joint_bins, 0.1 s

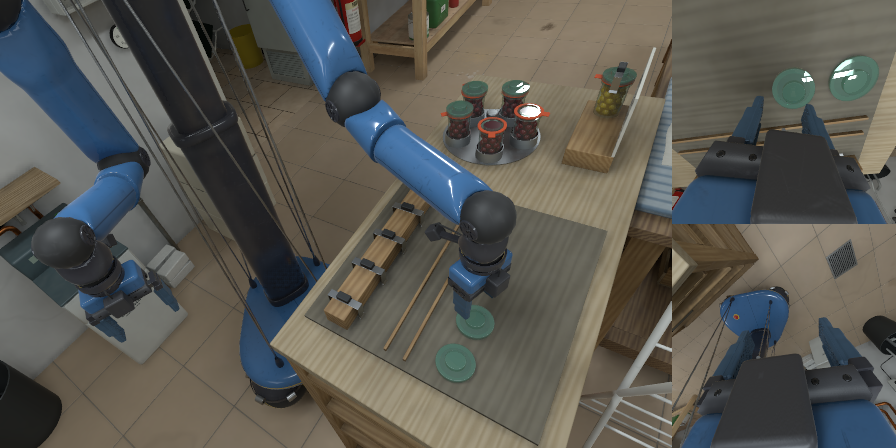R joints 17 -16 128 0 -112 -17, 315 -288 135, 0 0 -100, 0 -100 0, 94. L joints 2 32 54 0 -86 1, 616 236 62, -1 1 -100, 6 -100 -1, 56. Torso joints 830. Base. Camera 871 -75 719, -65 23 -73, 51 84 -19

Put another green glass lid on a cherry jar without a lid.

128 128 128 128 128 128 255 127 133 117 128 134 126 152 128 128 128 128
